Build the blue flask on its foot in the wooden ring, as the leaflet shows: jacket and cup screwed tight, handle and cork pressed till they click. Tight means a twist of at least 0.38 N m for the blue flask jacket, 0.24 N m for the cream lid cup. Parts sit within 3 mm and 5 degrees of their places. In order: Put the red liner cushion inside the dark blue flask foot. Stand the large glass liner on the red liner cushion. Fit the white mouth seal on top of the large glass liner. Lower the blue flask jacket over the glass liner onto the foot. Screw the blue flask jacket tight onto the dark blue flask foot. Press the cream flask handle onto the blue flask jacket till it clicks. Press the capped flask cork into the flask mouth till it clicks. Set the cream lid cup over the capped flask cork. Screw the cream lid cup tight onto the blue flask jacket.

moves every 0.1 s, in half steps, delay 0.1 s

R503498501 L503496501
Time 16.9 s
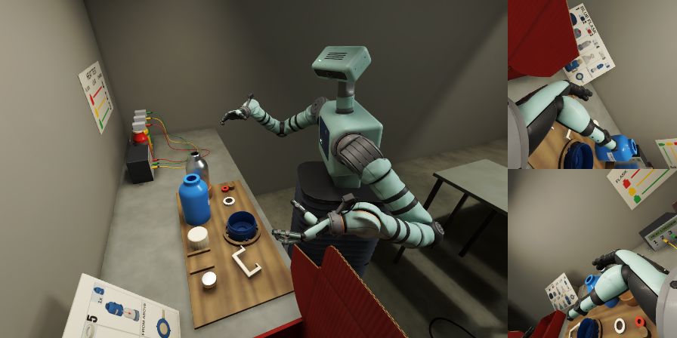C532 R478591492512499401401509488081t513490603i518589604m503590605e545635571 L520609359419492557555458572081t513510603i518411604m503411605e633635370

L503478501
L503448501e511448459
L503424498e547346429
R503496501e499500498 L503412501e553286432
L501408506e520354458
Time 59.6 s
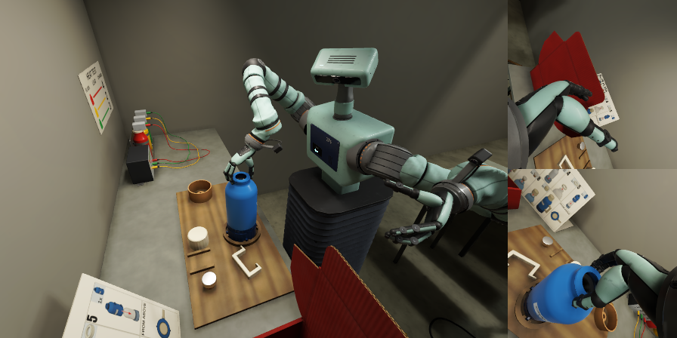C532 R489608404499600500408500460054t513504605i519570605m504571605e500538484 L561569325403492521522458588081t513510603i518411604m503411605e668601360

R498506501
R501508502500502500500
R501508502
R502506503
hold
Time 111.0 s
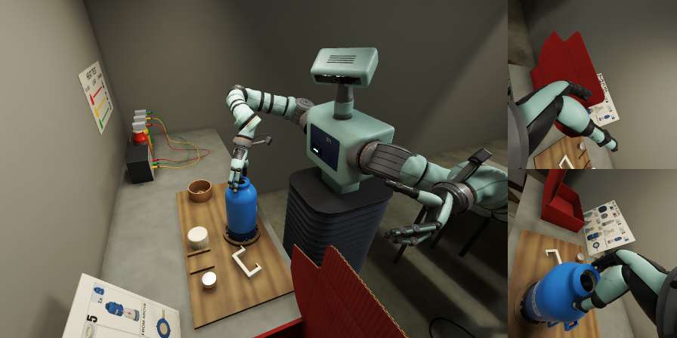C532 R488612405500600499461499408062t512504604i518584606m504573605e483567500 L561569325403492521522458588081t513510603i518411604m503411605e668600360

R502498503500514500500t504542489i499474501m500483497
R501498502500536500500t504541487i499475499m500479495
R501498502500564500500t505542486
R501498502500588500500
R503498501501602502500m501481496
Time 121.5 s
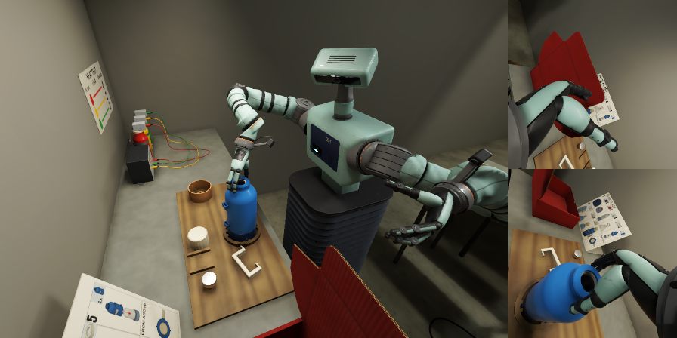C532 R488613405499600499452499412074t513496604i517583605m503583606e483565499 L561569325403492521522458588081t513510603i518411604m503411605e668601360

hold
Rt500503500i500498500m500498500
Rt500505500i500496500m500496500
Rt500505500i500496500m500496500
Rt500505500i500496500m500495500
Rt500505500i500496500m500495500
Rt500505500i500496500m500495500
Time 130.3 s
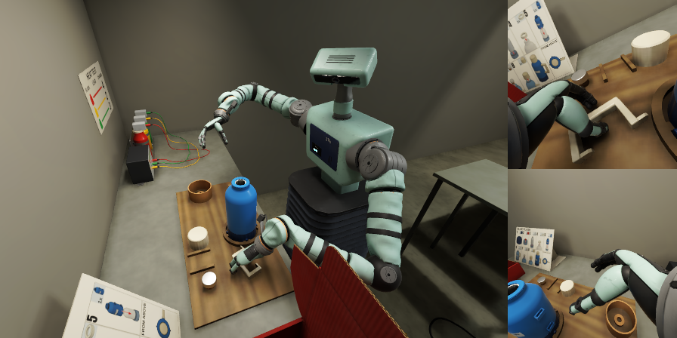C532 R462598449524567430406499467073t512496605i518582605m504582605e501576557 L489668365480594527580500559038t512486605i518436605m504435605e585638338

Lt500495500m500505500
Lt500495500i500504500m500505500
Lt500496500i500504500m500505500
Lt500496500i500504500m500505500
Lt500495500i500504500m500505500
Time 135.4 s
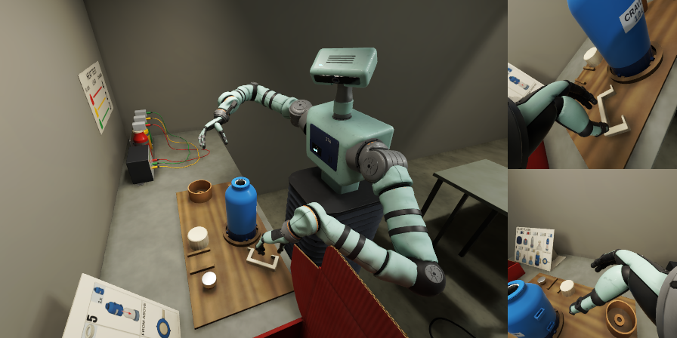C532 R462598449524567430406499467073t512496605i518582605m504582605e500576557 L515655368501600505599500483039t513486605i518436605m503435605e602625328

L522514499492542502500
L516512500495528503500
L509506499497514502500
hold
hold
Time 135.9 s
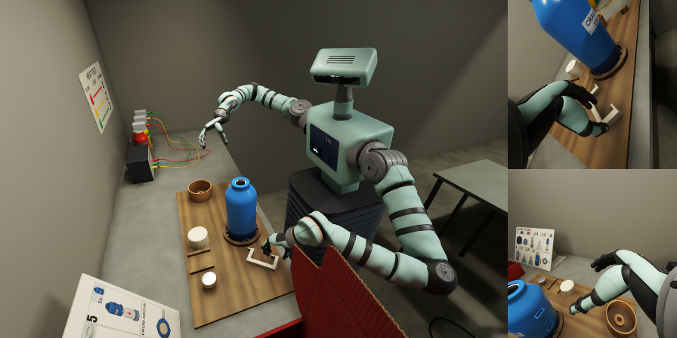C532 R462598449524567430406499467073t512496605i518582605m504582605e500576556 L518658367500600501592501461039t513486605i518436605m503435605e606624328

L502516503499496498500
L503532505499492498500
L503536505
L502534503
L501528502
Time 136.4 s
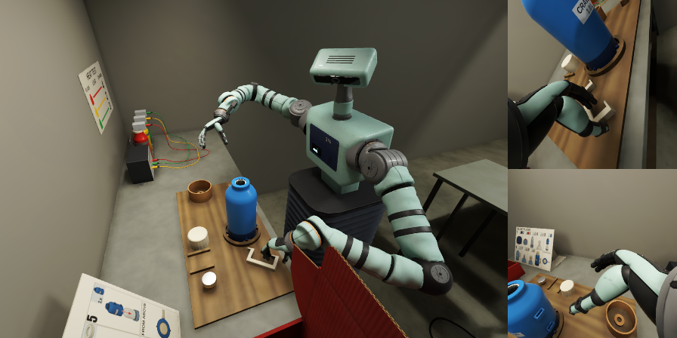C532 R462598449524567430406499467073t512496605i518582605m504582605e500576556 L518666368501600500593499464039t513486605i518436605m503435605e607629331

L503518501e503520512
L503508501e501514509
hold
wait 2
Lt500493500i500505500m500505500
hold
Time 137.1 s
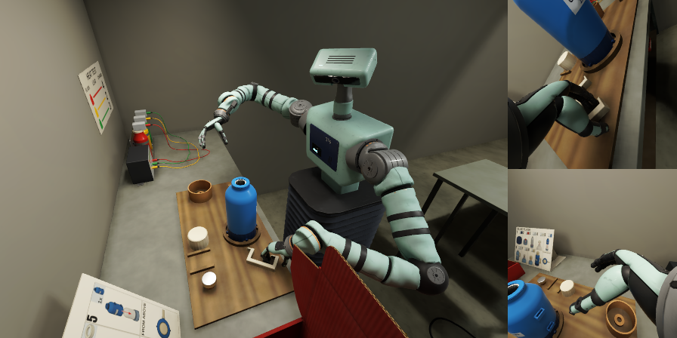C532 R462598449524567430406499467073t512496605i518582605m504582605e500576556 L518669368501600500593500464038t513486605i518436605m503435605e607632332

Lt500494500i500505500m500505500
Lt500495500i500505500m500505500
Lt500495500i500505500m500505500
Lt500495500i500505500m500505500
Lt500495500i500505500m500505500
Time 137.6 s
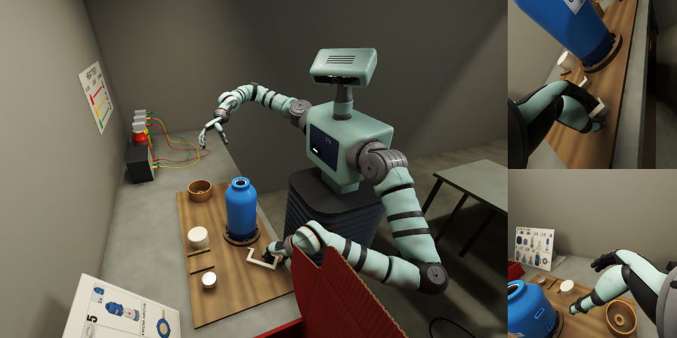C532 R462598449524567430406499467073t512496605i518582605m504582605e500576556 L518669368501600500593500464020t513477605i518444605m503444605e607632332

Lt500495500i500505500m500505500
Lt500495500i500505500m500505500
Lt500495500i500505500m500505500
Lt500499500i500501500m500505500
Lt500495498i499503499m500501499
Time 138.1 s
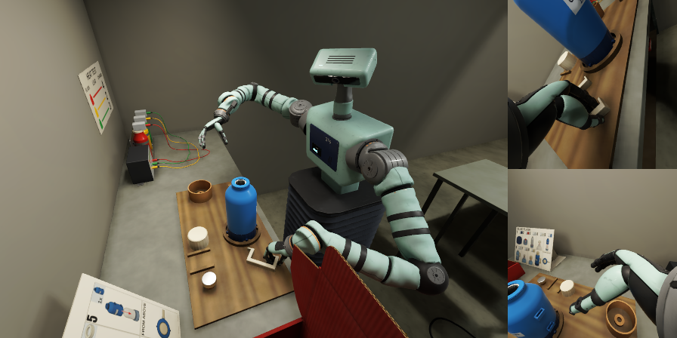C532 R462598449524567430406499467073t512496605i518582605m504582605e500576556 L518669368501600500593500464009t513472605i518450606m503450606e607631332

Lt501491497i499505498m500501499
Lt501489497i499506498
L503486501m501503499
L503466501
L501440502497508495500
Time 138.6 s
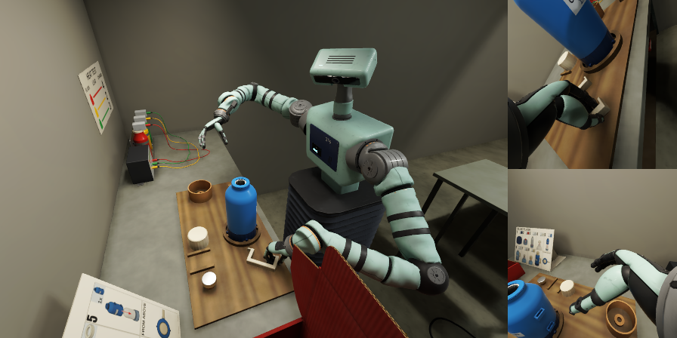C532 R462598449524567430406499467073t512496605i518582605m504582605e500576556 L518667368501600500593499464008t513470605i517450606m503450606e607630331

L499414505495526487500t500491497
L499402510491540480500
L500402516487550478500e416420470
L501408522484554477500e410430485
L504418528481556479500e407438496
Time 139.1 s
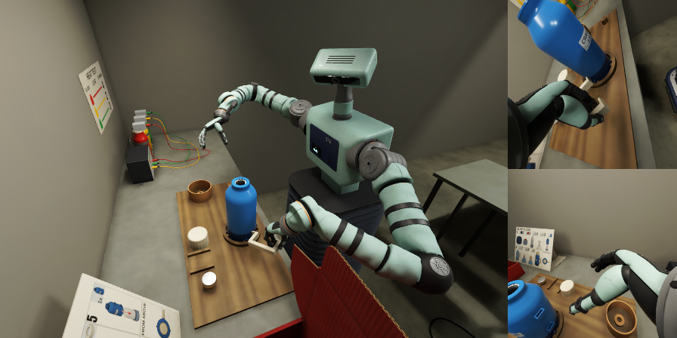C532 R462598448524567430406499467073t512496605i518582605m504582605e500576556 L518644370513598489576482438008t512470605i517450606m504450606e588609322

R504496502 L506426531476558479500
L506434534475560480500
L506440538474560483500
L508446542471560487500
L507452544469560490500
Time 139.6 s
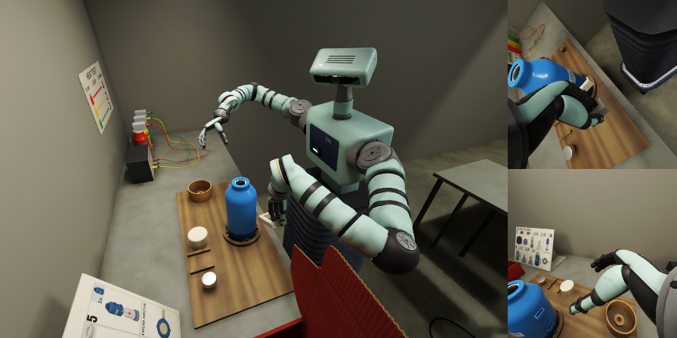C532 R462598449524567430406499467073t512496605i518582605m504582605e501576557 L520626378515589457529455416008t512470605i517450606m504449606e564592326

L508456546468558493500
L509460548467556499500
L509464551467556503500
L507468556466556506500
L505472560466556508500e437432571
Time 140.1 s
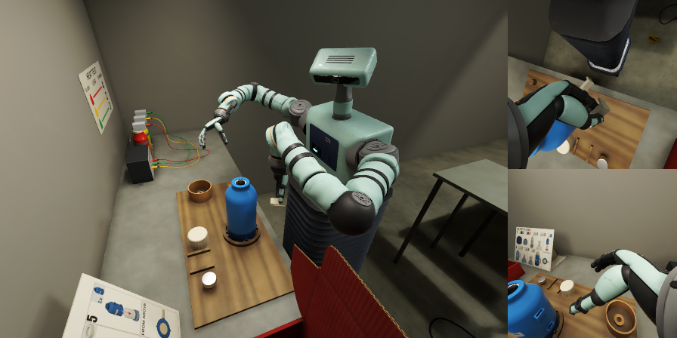C532 R462598449524567430406499467073t512496605i518582605m504582605e501575557 L520615390485570431484429431008t512470605i517450606m504449606e544576340

L500476563466554513500e443434577
L494482566469554518500t502492498m500504498e451440582
L485490566471552522500e455456589
L475496568472550523500
L460504570476546526500
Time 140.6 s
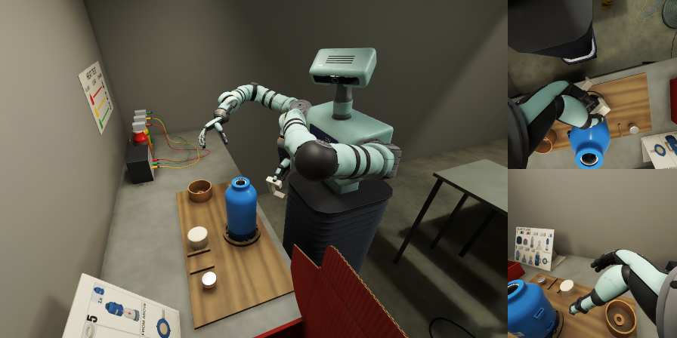C532 R462598449524567430406499467073t512496605i518582605m504582605e501576557 L517610406444544430471410466008t513471605i517450606m504450605e532562359

L444512567479544528500e464520569
L431522561483540526500e468544553
L419528552486534524500e473562534
L411534542490530522500e478592513
L409536534493526520500
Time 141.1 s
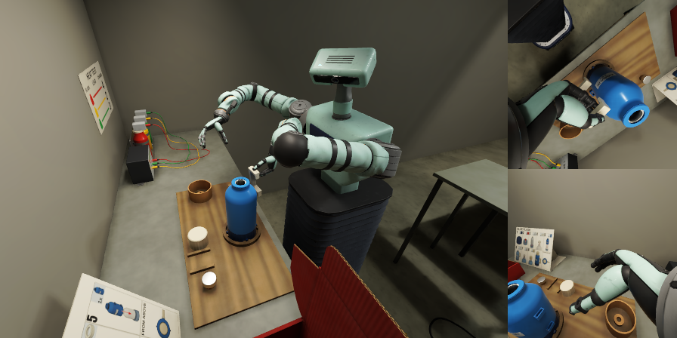C532 R462598449524567430406499467073t512496605i518582605m504582605e501575557 L496615426412512454489401496008t513471605i517450606m504450605e522573379

L425534518496520516500
L454528497496514514500
L482518481498510508500
L503510470
L510506473
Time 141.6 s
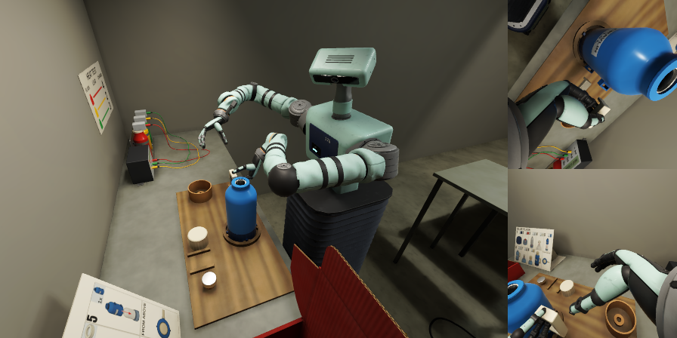C532 R462598449524567430406499467073t512496605i518582605m504582605e501575557 L481622428406500467499400502008t513471605i517450606m504450605e522591374

Lt500491497i500506498
hold
L503498498
hold
L503496498
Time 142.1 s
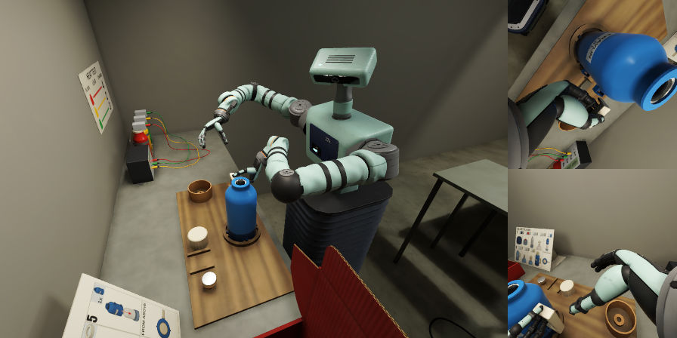C532 R462598449524567430406499467073t512496605i518582605m504582605e501575557 L482623426406500467500400502008t513471605i518450606m504450605e523592372

hold
hold
L502496496
hold
hold
hold
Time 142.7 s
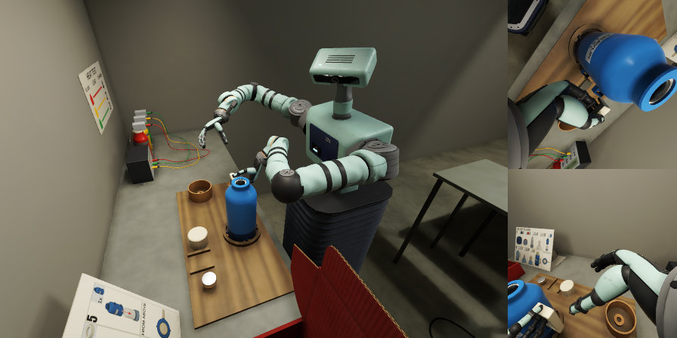C532 R462598449524567430406499467073t512496605i518582605m504582605e501575557 L482623425406500467500400501008t513471605i518450606m504450605e523592372

L505498497
L508500493500498500500
L508502493502496499500
L507504496
L505506497499498498500
L503508498
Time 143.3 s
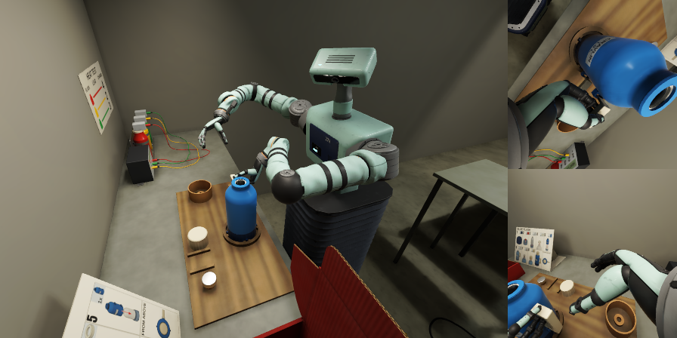C532 R462598449524567430406499467073t512496605i518582605m504582605e501575557 L483625424406501465499400501008t513471605i518450606m504450605e523592372

L503508498e502520499
L504508500
L504508500
L503508498
L503506498
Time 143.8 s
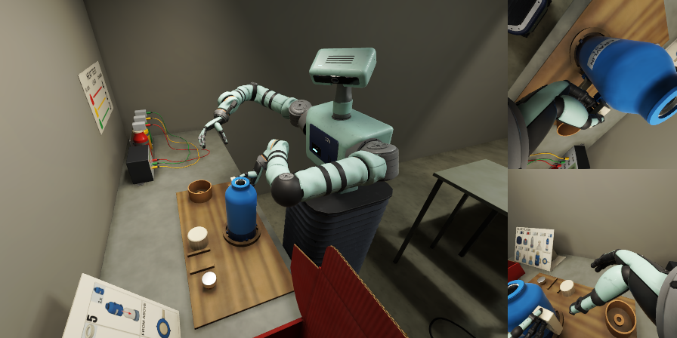C532 R462598449524567430406499467073t512496605i518582605m504582605e501576557 L483628424406501465498400502008t513471605i518450606m504450605e523595372

hold
hold
hold
Lt502482493i499512496m500506498
Lt504469484i499520490m500510495
L503502498t506461476i498526486m500514493
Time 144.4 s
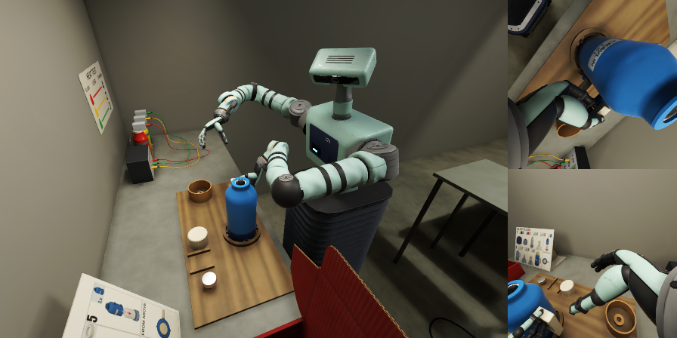C532 R462598449524567430406499467073t512496605i518582605m504582605e501576557 L483629424406501465498400502007t513470605i517451606m504450605e523596372

L505508497i499526485
L505510497
L504512495t506461475i498524486m502511494
L504514495i498522487m502509495
L506516494t506458474i498521488
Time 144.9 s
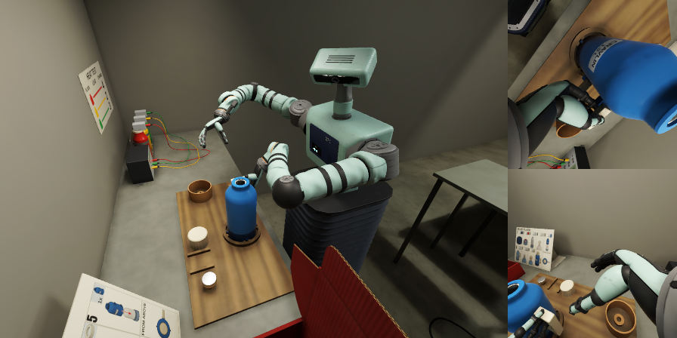C532 R462598449524567430406499467073t512496605i518582605m504582605e500576556 L483630424406500465499400502006t512473605i518455604m502454604e524597371

L506514494i498521487m501509495
hold
L505502497501500497500
L503496498
L504492500
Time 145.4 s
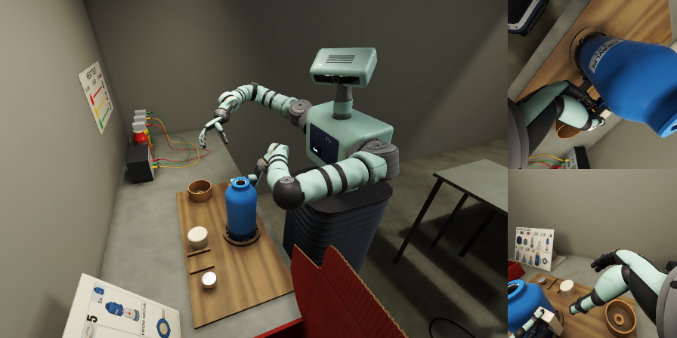C532 R462598449524567430406499467073t512496605i518582605m504582605e500576556 L483630424406500465499400501006t512474605i518456604m502455603e524597371

L504490500
L504492500t506459476i498523486m502511494
hold
L504494500t506461477i498526485m502513493
hold
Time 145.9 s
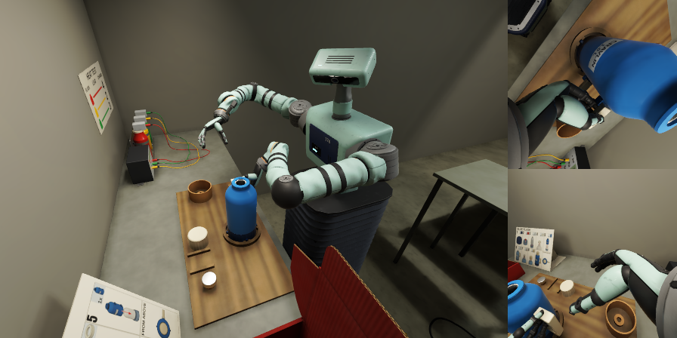C532 R462598449524567430406499467073t512496605i518582605m504582605e501576557 L483629424406501465498400501006t513471605i518453605m502453604e523596371

hold
Lt503470485i499521489m501510494
Lt501489496i500507497m501504498
Lt500501500i501500500m501500500
Lt500501500i500499500m500499500
Lt500502500i500499500m500499500
Lt500502500i500498500m500498500
Lt500506500i500495500m500495500
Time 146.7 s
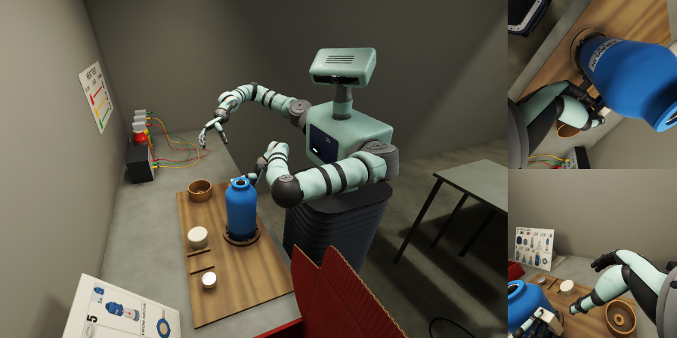C532 R462598449524567430406499467073t512496605i518582605m504582605e501575557 L483629424406501465498400501011t513473605i518450605m502450605e523596372

L507498500t500510500i500488499m500488500
L528498509t500513500i500481499m501484500
L554496517502498499500t500515499i500479499m501483500e488458530
L575492514503480494500t500515499i500484500m501485500e481390562
L587486498506460490500t500511500i500493501m500491501e488356583
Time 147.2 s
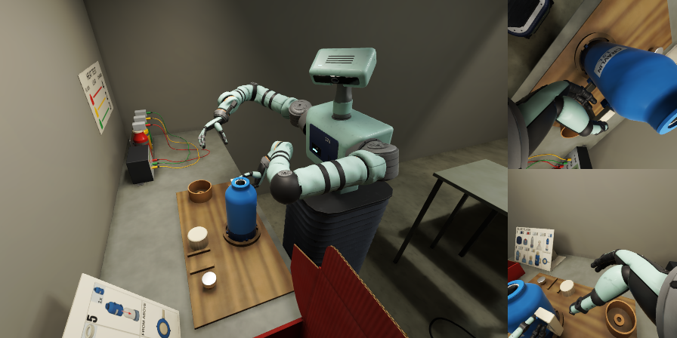C532 R462598449524567430406499467073t512496605i518582605m504582605e501575557 L491629426407502463498400500047t513489604i518428605m503431605e521583379

L585478476506446487500m500496500e504378562
L577474457508440486500i500501500m500499500
L565474448511438487500
L556478444514438487500
L546480443515436489500e520464458
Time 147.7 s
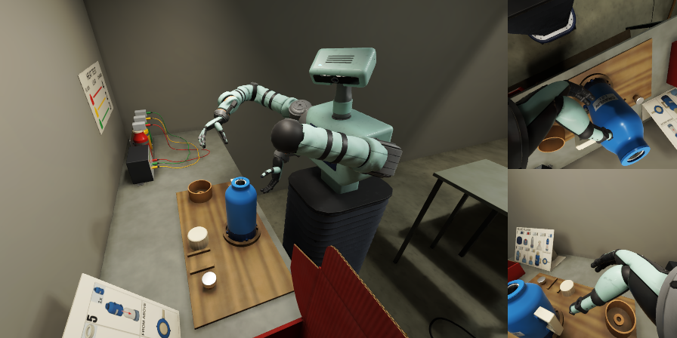C532 R462598449524567430406499467073t512496605i518582605m504582605e500576556 L512624417437515424490401489061t513497605i518424605m503424605e524558386

L538480446516434491500
L530482448517434493500
L524484446518434494500
L519486445517434497500
L512488445519434501500e536498423
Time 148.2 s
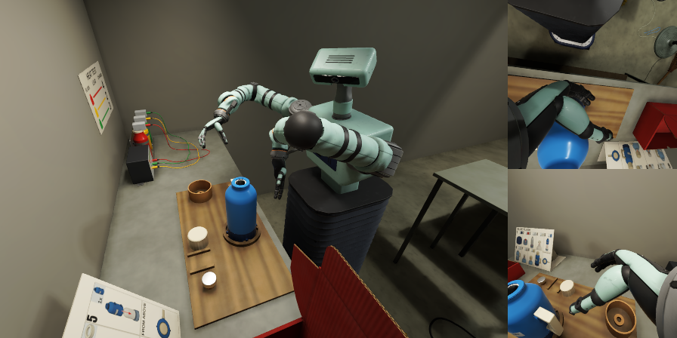C532 R462598449524567430406499467073t512496605i518582605m504582605e501575557 L522620401492532405496405469061t513497605i518424605m503424605e532551370

L505490444520436502500e541506419
L500492444519436505500e544510424
L496494445518436508500
L492498447517436509500
L488500447516438512500
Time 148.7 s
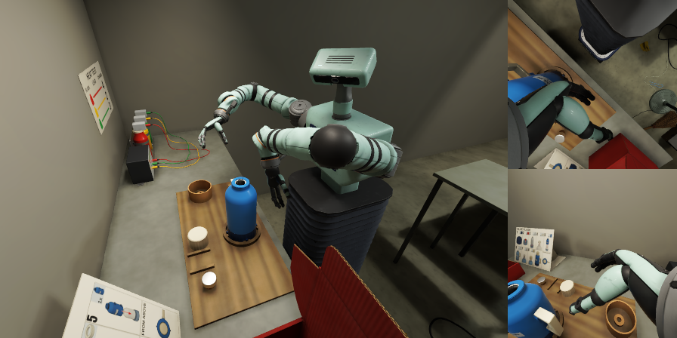C532 R462598449524567430406499467073t512496605i518582605m504582605e501575557 L523619387545549425523413457061t513497605i518424605m503424605e545553349

L482500450515438514500
L479504452513438518500e545524451
L475506452511438519500
L472506456509438520500
L471508459509438523500
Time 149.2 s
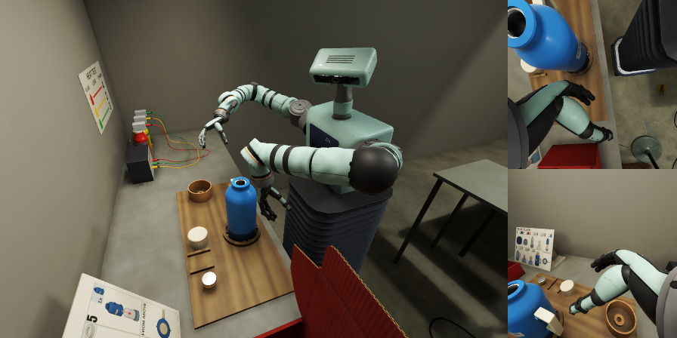C532 R462598449524567430406499467073t512496605i518582605m504582605e501575557 L519621376568564464555423468061t513497605i518424605m503424605e555557337

L468510461505440525500
L467510464502440524500
L465512467499440526500
L463514468496440525500
L461516469495440526500
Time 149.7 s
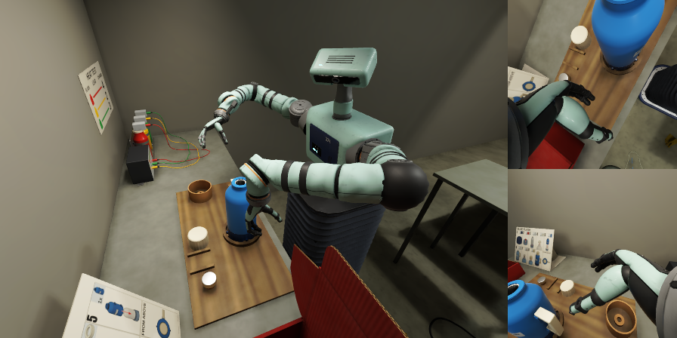C532 R462598449524567430406499467073t512496605i518582605m504582605e501575557 L508626366558581510580441511061t513497605i518424605m503424605e566560330

L459518473490440527500
L455518475486440524500
L452520477484440523500
L448524479481442523500
L444528479478444522500
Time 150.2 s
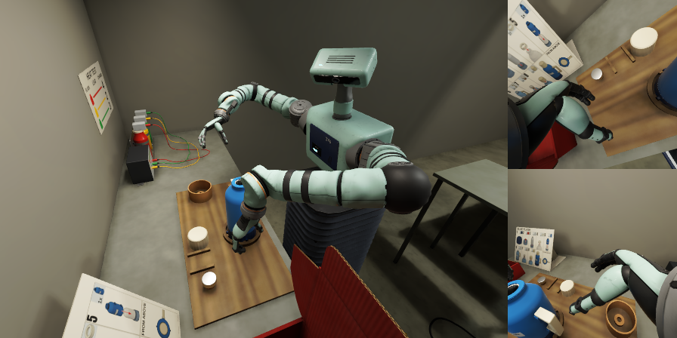C532 R462598449524567430406499467073t512496605i518582605m504582605e501575557 L494632358528593525570462561061t513497605i518424605m503424605e562561332

L438532481476444519500
L434536483474446515500
L429542481475448512500
L428548484476450510500
L439550487476456507500
